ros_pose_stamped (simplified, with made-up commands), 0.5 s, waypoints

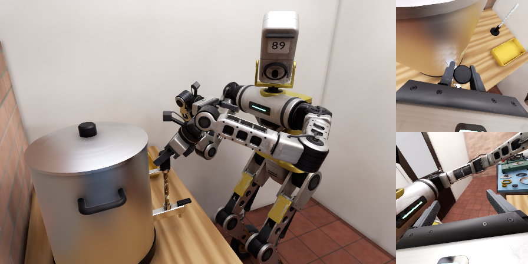R 287 0 347, -28 96 -7, 96 28 -6, 110. L 596 62 278, 46 -53 -71, -75 -66 0, 33. Base. Camera 933 767 702, -51 -76 -40, -83 56 0
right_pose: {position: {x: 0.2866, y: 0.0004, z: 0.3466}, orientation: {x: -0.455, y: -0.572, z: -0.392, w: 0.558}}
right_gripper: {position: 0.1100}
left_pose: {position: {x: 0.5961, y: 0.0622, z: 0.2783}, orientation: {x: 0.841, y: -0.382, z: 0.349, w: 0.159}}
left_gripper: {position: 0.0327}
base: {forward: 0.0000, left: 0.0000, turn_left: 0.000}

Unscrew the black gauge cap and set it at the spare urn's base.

right_pose: {position: {x: 0.2867, y: 0.0004, z: 0.3466}, orientation: {x: -0.455, y: -0.572, z: -0.392, w: 0.558}}
left_pose: {position: {x: 0.6003, y: 0.0739, z: 0.2775}, orientation: {x: 0.924, y: 0.052, z: 0.378, w: -0.022}}
left_gripper: {position: 0.0221}
base: {forward: 0.0001, left: 0.0000, turn_left: 0.000}
